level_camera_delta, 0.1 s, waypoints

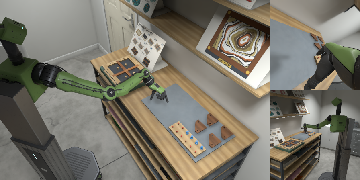R 102 1168 1094, -1 96 -28, 95 -8 -30, 72, tips 15 -12 123, 15 106 124, 6 44 74, -10 40 66. Base. Camera 1294, -4 70 72, 100 6 0

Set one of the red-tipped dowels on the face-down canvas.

R500501501500501500499t500500499i500499500m500499501r500501499 B547498435
